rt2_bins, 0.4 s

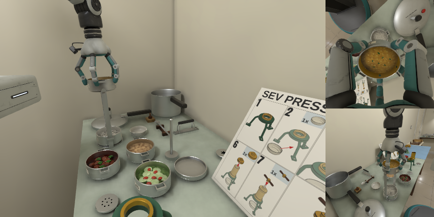R 294 378 268, 4 -2 -100, 94 33 4, 97, tips 0 -57 146, 52 -18 146, 32 45 147, -33 46 147, -55 -18 147. Base. Camera 505 -295 373, 3 94 -33, 100 -4 -2

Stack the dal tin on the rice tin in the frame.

0 128 127 115 128 128 128 124 128 128 128 128 129 128 129 127 128 127 127 128 128 129 128 128 128 128
